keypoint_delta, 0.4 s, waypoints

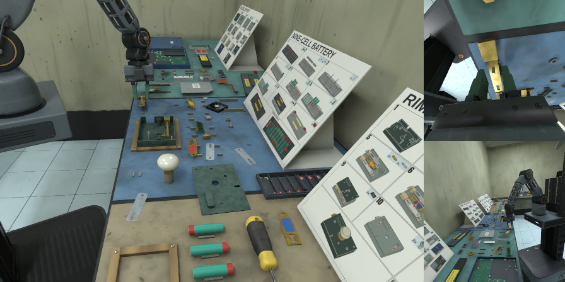R -233 385 945, 5 97 -22, 98 -1 22, 29. Base. Camera 1225, 2 51 86, 100 -4 0

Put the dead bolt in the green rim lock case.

R499515500501501500501500500
